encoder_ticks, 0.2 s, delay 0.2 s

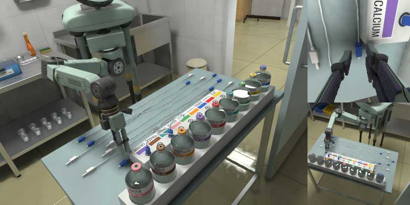R joints 61 110 -89 98 -78 76 -77, 792 -81 70, 25 3 -97, 88 41 24, 26. Torso joints 584. Base. Camera 1464 -99 666, -82 21 -53, 31 94 -12
2738,3302,1034,3160,1165,2908,1176,26,584,0,0,2048

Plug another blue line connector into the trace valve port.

2721,3298,1025,3124,1174,2926,1151,26,584,0,0,2048
